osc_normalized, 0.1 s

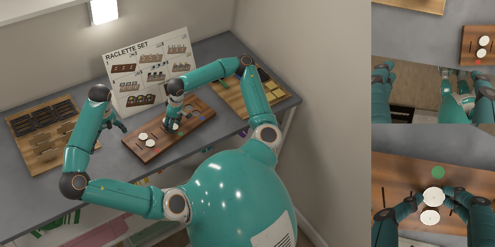R 454 -72 45, 1 1 -100, -29 96 1, 31, tips 0 -24 145, 12 23 147, -12 24 147. L 438 256 215, 0 0 -100, 0 -100 0, 126, tips 0 75 145, 12 -74 147, -12 -74 147. Base. Camera -447 658 1431, 48 -43 -76, -62 -78 4

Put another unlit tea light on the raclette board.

[0.000, 0.000, 0.000, 0.000, 0.000, 0.000, 0.44, 0.000, -0.010, 0.001, 0.000, 0.014, 0.001, 0.000, 0.015, 0.001, 0.000, 0.000, 0.000, 0.000, 0.000, 0.000, -1.00, 0.000, 0.000, 0.000, 0.000, 0.000, 0.000, 0.000, 0.000, 0.000, 0.000, 0.000, 0.000]
